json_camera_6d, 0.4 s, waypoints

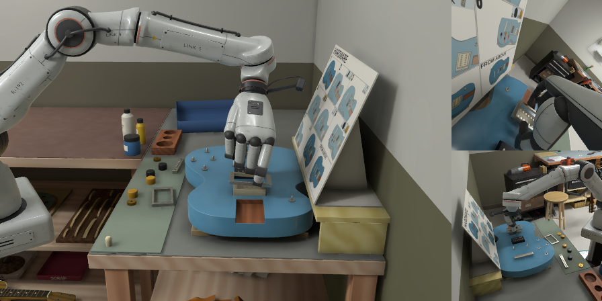R 67 67 1023, -9 93 36, -2 36 -93, 27, tips 24 33 156, 23 99 157, 9 64 89, -15 61 80, -31 59 72. Base. Camera 512, 0 -94 -35
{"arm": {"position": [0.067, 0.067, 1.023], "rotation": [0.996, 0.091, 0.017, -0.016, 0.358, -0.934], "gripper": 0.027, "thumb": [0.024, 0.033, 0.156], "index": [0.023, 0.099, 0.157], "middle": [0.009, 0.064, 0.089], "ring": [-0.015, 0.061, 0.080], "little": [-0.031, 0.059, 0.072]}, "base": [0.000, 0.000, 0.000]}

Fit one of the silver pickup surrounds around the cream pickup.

{"arm": {"position": [0.066, 0.071, 1.025], "rotation": [0.997, 0.073, 0.011, -0.016, 0.357, -0.934], "gripper": 0.011, "thumb": [0.025, 0.045, 0.152], "index": [0.025, 0.089, 0.153], "middle": [0.009, 0.064, 0.090], "ring": [-0.015, 0.062, 0.079], "little": [-0.030, 0.059, 0.072]}, "base": [0.000, 0.000, 0.000]}
